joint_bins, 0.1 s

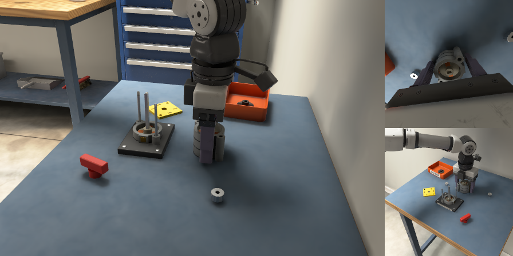R joints -1 97 109 68 76 75 -40, 786 -325 18, 1 0 -100, -40 -92 0, 74. Torso joints 610. Camera 627 -784 322, 23 84 -49, 97 -25 3

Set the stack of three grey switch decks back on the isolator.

128 128 128 128 128 128 128 79 128
